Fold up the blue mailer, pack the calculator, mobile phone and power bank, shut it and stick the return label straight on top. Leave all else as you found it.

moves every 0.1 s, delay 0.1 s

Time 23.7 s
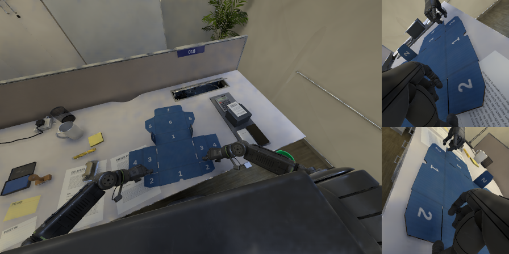C557 R527676307489599501401489508029t513511591i513568591m505537562r492534556l483533550e603603261 L440677286509599507415512448029t513489591i513432591m505464562r492466555l482467550e394604210

hold
hold
R500500500
R501504501 L502503500
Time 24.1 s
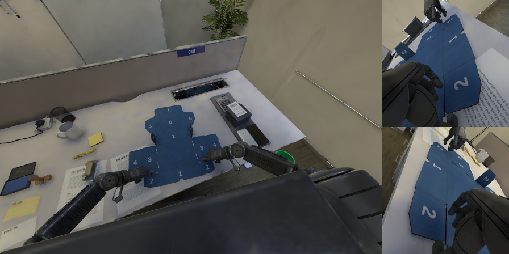C557 R527677306490599501401490508029t513511591i513568591m505537562r492534556l483533550e603604261 L440677285509599506415511448029t513489591i513432591m505464562r492466555l482467550e394604210

R501508501501499500500 L503506500
R501510500 L503508500
R500509500 L503507499
R497505499500500500500 L504505499
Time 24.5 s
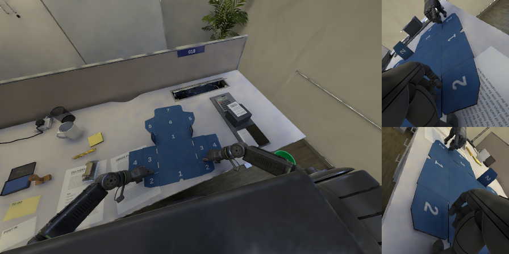C557 R527679307490599501401490507029t513511591i513568591m505537562r492534556l483533550e601605261 L441679286509599506415511448029t513489591i513432591m505464562r492466555l482467550e395606211

R495503498 L505503500
R494501498 L506502501
R493501498 L507502501
Rt500501500 L506501501
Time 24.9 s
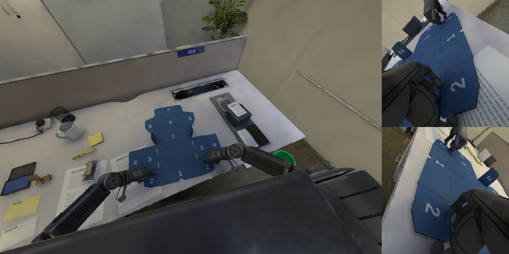C557 R525680307490599501401490507029t513511591i513568591m505537562r492534556l483533550e600606262 L443680286509599506415510448029t513489591i513432591m505464562r492466555l482467550e396607211

R496500499500500500500 L504501500499500500500
R497500498500500497500 L503500500498500503500t501500500
R497498499499500494500 L503498500496500506500
R496495499499500494500 L503495500
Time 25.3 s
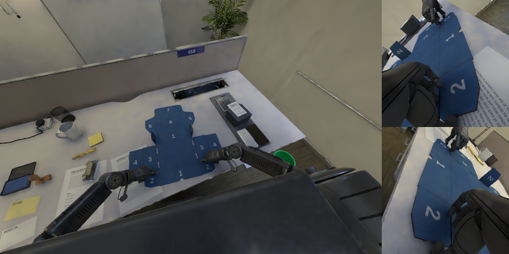C557 R525680306493600501400493507030t512510591i513568591m505537562r492534556l483533550e600606262 L443680286505600504415507448030t512490591i513432591m505464562r492466555l482467550e396607212

R496491499500500497500 L503491500t502498499
R496484498501501503500t501502499 L504485500502499497500
R494478497501501509500 L506479500505499492500
R491474496501500513500t502503498 L509474501507500489500t502496498
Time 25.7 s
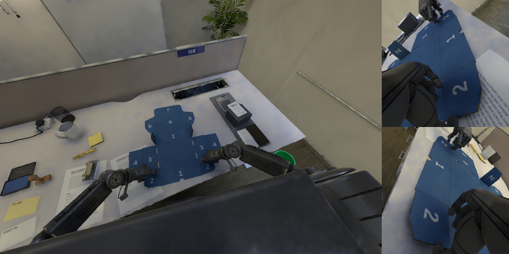C557 R524676306493600501401493507031t511509592i513568591m505537562r492534556l483533550e602605262 L444676286506600504415507448031t512491591i513432591m505464562r492466555l482467550e395606211

R488472495501500515500t503504498 L513471502508500487500
R483471495501500514500t503505498 L518471503507500488500
R477473493500500512500 L523473504506500490500t503495497
R471477492500501508500t504506498 L529478506504499493500t503494498
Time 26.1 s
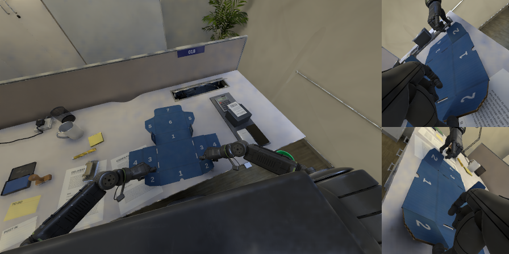C557 R520666306479598502403478506030t512510591i513568591m505537562r492534556l483533550e604602262 L448666288518598512417521449030t512490591i513432591m505464562r492466555l482467550e393603210

R466483491 L534483507
R463490490 L538491508
R461497490 L539497509t502501500
R462503490t502497500 L538503509t502503501
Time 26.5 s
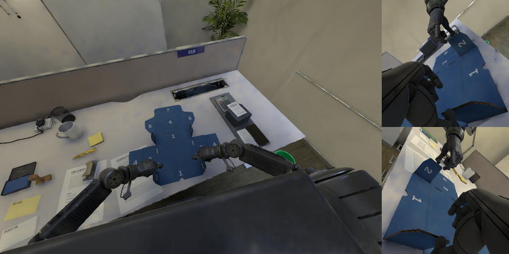C557 R508661303475597502403475507023t514517588i513568591m505537562r492534556l483533550e600606261 L459661290521597513418525449022t514483588i513432591m505464562r492466555l482467550e397607211

R463508491500500503500t502495501 L537508508501500498500t502505501
R469509492501500509500t500496501 L531509507505501493500t500504501
R476512492501499515500t500496501 L525511504508501488500t500504500
R483512493501500517500t499497500 L517512503509500486500t499503500
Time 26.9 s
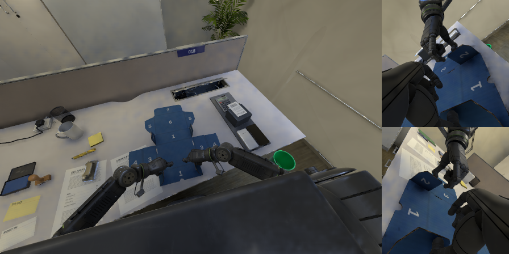C557 R498664299468595502405468506028t515512590i513568591m505537562r492534556l483533550e593612260 L470664293527595517419532451028t515488590i513432591m505464562r492466555l482467550e403613213

R488512495501501516500t499497500 L513512502509499486500t499502500
R490510497502501515500t498498500 L510511502508499487500
R490510497502500514500 L510510501508499488500t499502500
R491510497502500513500 L509510501507500489500t499501500
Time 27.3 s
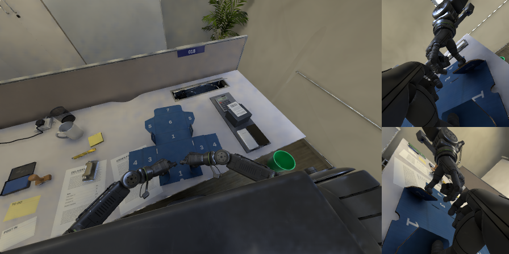C557 R493667298452588503413452506030t513510591i513568591m505537562r492534556l483533550e590615257 L475667294541588525425548454029t514490591i513432591m505464562r492466555l482467550e407615212

R493511497501500513500 L508511500507500489500t499501500
R494512497501500513500t500500499 L507512500507500489500
R495512497501501513500t500501499 L506512500507500489500t499500499
R496508498501501509500 L504508500
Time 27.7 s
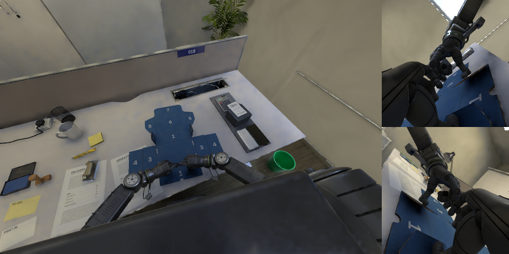C557 R491671298439579504421439506029t513510591i513567591m505537562r492534556l483533550e583619251 L477671294552580532432561458030t513490591i513433591m505464562r492466555l482467550e416619210

R499502499501500504500 L501502499t499499499
R507487502500499494500 L493486498497500506500
R517472505499499484500 L483472497492500513500
R526466507499500479500 L474466495490500518500t501500500
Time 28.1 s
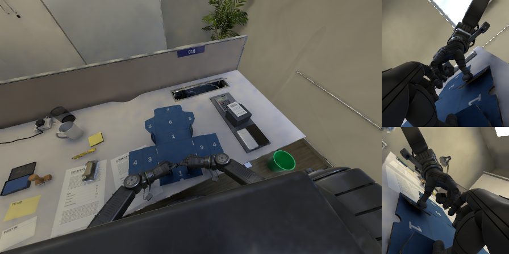C557 R492668298442581504419442505028t513511590i513567591m505537562r492534556l483533550e586617252 L476668294549582530430558457028t512489590i513432591m505464562r492466555l482467550e412618210

R531467507499500477500 L469467493489500519500
R534471508499500477500 L466471491488500520500
R535474511498501478500t500499500 L464474494488499519500
R537480525498502482500 L456480505490498516500
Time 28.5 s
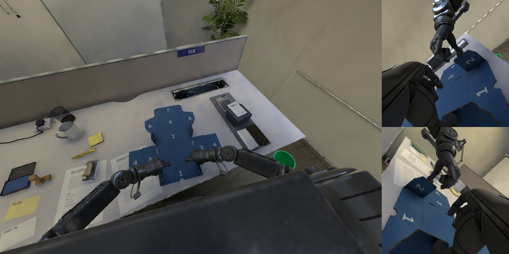C557 R504659301465594503407465505028t513511590i513568591m505537562r492534556l483533550e601605264 L464659291530594518420535452029t513489590i513432591m505464562r492466555l482467550e394605213

R538487540499504487500 L448486518493497511500
R541496550499504491500 L440496525495496507500
R543504553499504493500 L437504527496496505500
R546511551499504494500 L435512524497496505500
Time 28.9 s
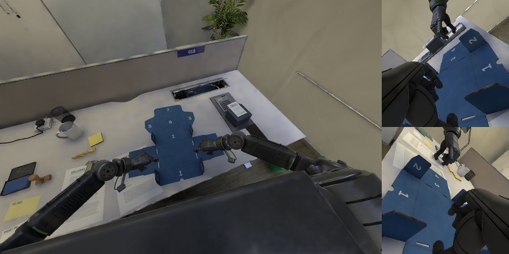C557 R517657316478597502403478510029t513511591i513568591m505537562r492534556l483533550e605598270 L446657298519597512419523446029t513489590i513432591m505464562r492466555l482467550e388599217

R548517548499503494500 L435518520497496505500
R549522546500504494500 L435522518497496506500
R547527543500504494500 L438527517497496506500
R538539535500504494500 L451538514497496505500
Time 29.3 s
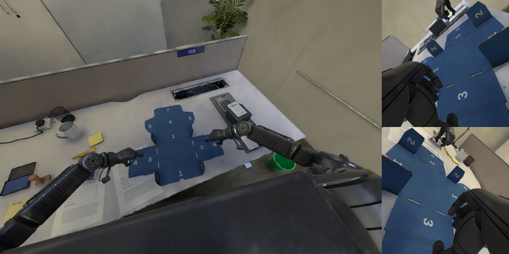C557 R533664332484599502402484514029t513511591i513568591m505537562r492534556l483533550e604598274 L424664304513599509420516442029t513489590i513432591m505464562r492466555l482467550e387598221

R527547524500503494500 L465547510497497505500
R515539513500502495500 L481539504497498504500
hold
hold
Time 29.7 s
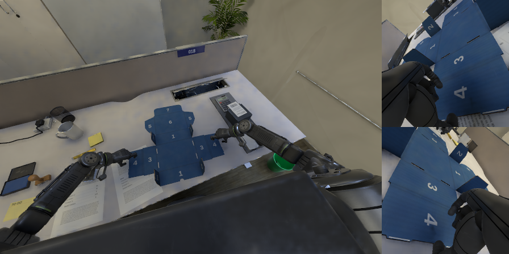C557 R540676338489599502402489517029t513511591i513568591m505537562r492534556l483533550e598602276 L415676307509599506421511440029t513489590i513432591m505464562r492466555l482467550e391602225

L500502499
hold
hold
hold
hold
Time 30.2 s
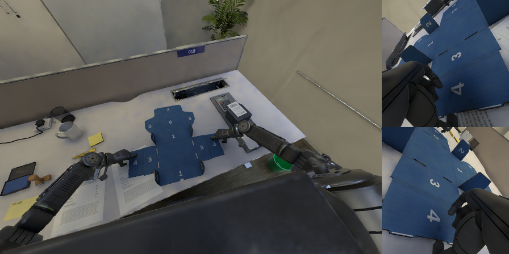C557 R540677338490599502402490517029t513511591i513568591m505537562r492534556l483533550e597603276 L415677307508599506421510439029t513489590i513432591m505464562r492466555l482467550e391603226

R500500499
R500500500 L500500500
hold
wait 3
R500504499 L501503498501499500500
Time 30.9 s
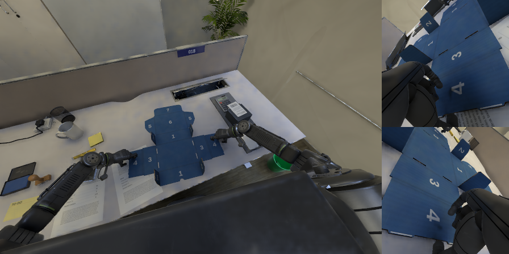C557 R540677338490599502402490517029t513511591i513568591m505537562r492534556l483533550e597603276 L415677307508599506421510439029t513489590i513432591m505464562r492466555l482467550e391603226

R500508500 L502507497
R499509500 L502509497
R499508500 L502508499500499500500
R497505499 L503506500
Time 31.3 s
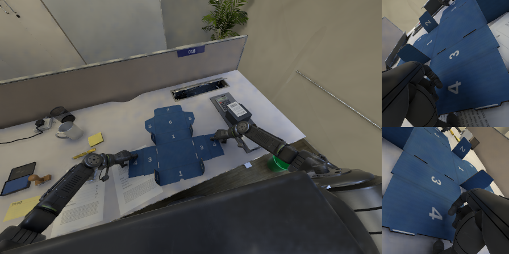C557 R540679338490599502402490517029t513511591i513568591m505537562r492534556l483533550e595604277 L415679307508599507422511439029t513489590i513432591m505464562r492466555l482467550e393604226

R495503498 L505503500
R494501497t500501500 L507501500
R493501497 L508501501
hold
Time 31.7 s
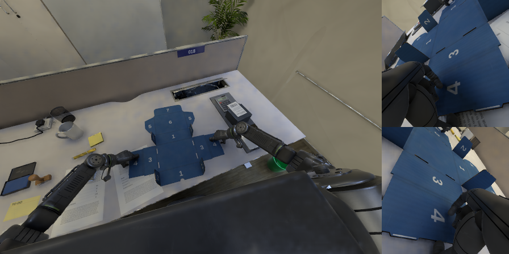C557 R539680338490599502402490517029t512511591i513568591m505537562r492534556l483533550e594605277 L417680307508599507422510438029t513489590i513432591m505464562r492466555l482467550e393605227

R496500498499500500500t501500500 L504500500500500500500
R496499498499500497500 L504500500498500502500
R496498499498500494500 L504498500496500505500
R496495499499500494500 L504495500496500505500
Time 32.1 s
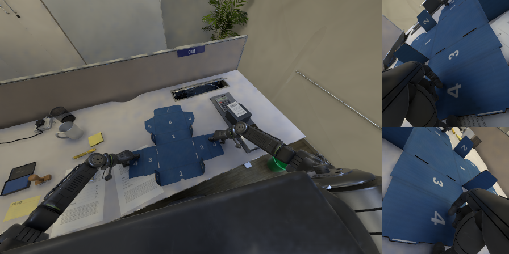C557 R538680338493600501402493517030t511510591i513568591m505537562r492534556l483533550e594604278 L417680307505600505422507438030t512490591i513432591m505464562r492466555l482467550e393604227

R497491498t503502499 L504491500498500502500
R496484497501500503500t503503499e508493500 L505484500502500497500t503497499
R494478496501500509500e510493496 L507477500506500493500
R490472496502500513500t503504498 L511472501508500490500t503496499
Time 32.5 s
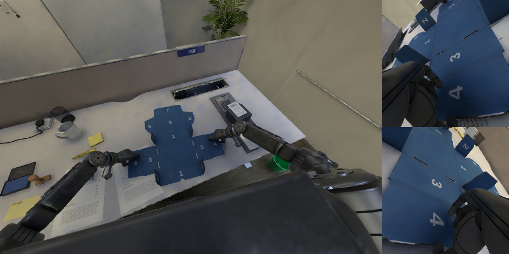C557 R537676338493600502402493517031t511509592i513568591m505537562r492534556l483533550e597602278 L418676307506600505422508438031t511491591i513432591m505464562r492466555l482467550e391602226

R485470495502501515500 L515470502509500488500
R481471494502501514500t504505497 L519472503508500489500t504495498
R481475493502500513500 L519475503507500490500
R495480497502500511500t504505497 L505480500506500491500t505495498
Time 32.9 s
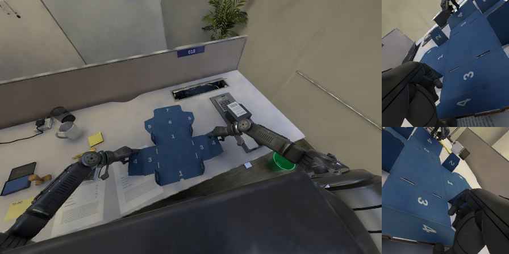C557 R533666337478598504404478516029t512511590i513568591m505537562r492534556l483533550e600601276 L422666309517598514423522440028t512489590i513432591m505464562r492466555l482467550e389601223

R513488502501500510500t504504498 L487487495506500491500
R527503506501500510500t502500499 L472502492506499492500t503499499
R532519506502500509500t499497501 L468519490506499493500t499502500
R525530504502500508500t498496501 L476530492505500494500t498503501
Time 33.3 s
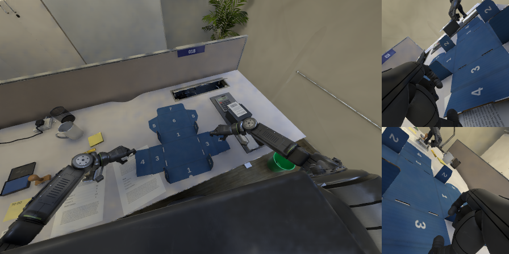C557 R538665338468594505407467516025t516514589i513568591m505537562r492534556l483533550e600602272 L417665307526594521426533441025t516486589i513432591m505464562r492466555l482467550e391603219

R515532503t498497501 L486533495504500496500t497503501
R506524501500501503500t498498500 L495524498
Rt499499500
L500504499500500500500
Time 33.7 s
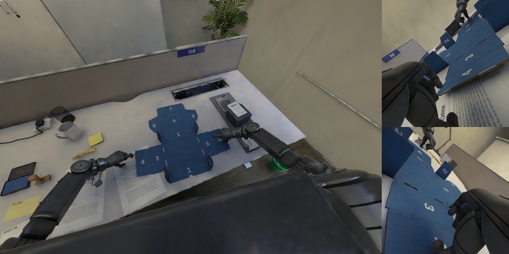C557 R542674339463593506409462516028t513511590i513568591m505537562r492534556l483533550e595607272 L414674306529593524427538443028t513488590i513432591m505464562r492466555l482467550e396607221

hold
hold
hold
R514505515501496500500 L512502500500498500500e500500498
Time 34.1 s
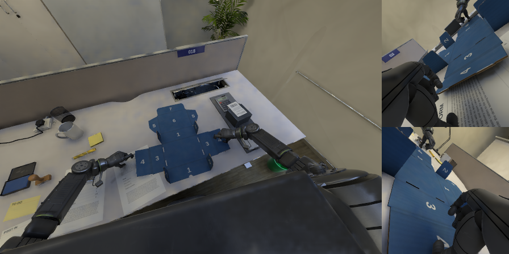C557 R542674339463593506409463516029t513511590i513568591m505537562r492534556l483533550e594607272 L413674306529593524427538443028t513489590i513432591m505464562r492466555l482467550e396608222

R524510526501493500500 L524505501500496500500
R515509523501493500500 L533507501500495500500
R496504509 L535508502500495500500
R483494498 L534506503
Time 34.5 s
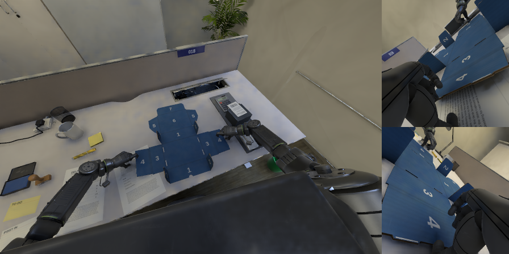C557 R546677345462593504408462510029t513511590i513568591m505537562r492534556l483533550e588607281 L422676307528593525430537439028t513489590i513432591m505464562r492466555l482467550e398609219

R478482493 L532502504
R476468491500500497500e523490489 L529493506
R473456491500500496500e529483491 L526482507500500500500
R467449488499500494500 L525468508498500501500
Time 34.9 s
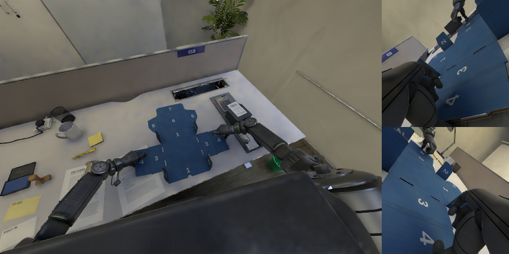C557 R538669344465594504407465510029t513511590i513568591m505537562r492534556l483533550e594605278 L432675309528593525431537438028t513489590i513432591m505464562r492466555l482467550e399610220

R459447485499500493500 L526456508497500503500
R454452483499500493500 L532448510496500504500
R451460483499500495500 L539447511495500505500t500501500
R453472484500500497500 L546453513495500505500
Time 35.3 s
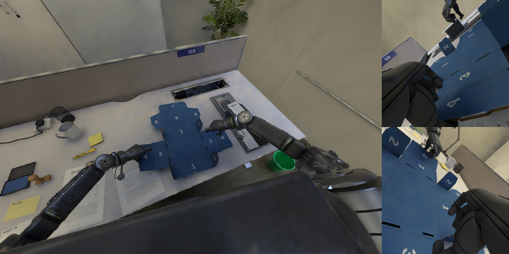C557 R525653339474596503404473510029t513511590i513568591m505537562r492534556l483533550e600598279 L442660312523595521429531437028t513489590i513432591m505464562r492466555l482467550e392604223

R459482486500500499500 L548461515496500505500
R473489490 L547472515
R489491495 L541481513
R509489502 L528489508
